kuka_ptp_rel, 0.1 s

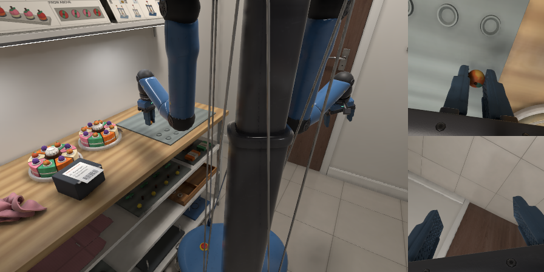R joints 54 -13 126 0 -92 -55, 281 -494 94, 21 -29 -93, 3 96 -29, 94. L joints 33 -2 112 0 -108 24, 371 402 64, 4 3 -100, -84 54 -2, 21. Torso joints 711. Base. Camera -699 181 603, 86 -4 -51, -4 -100 0

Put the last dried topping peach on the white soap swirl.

R: PTP_REL {A1 -0.08, A2 0.02, A3 -0.02, A4 -0.05, A5 0.00, A6 0.07}
L: PTP_REL {A1 3.36, A2 -0.07, A3 2.52, A4 -0.15, A5 -1.23, A6 -3.52}
L: GRIP(16.3)
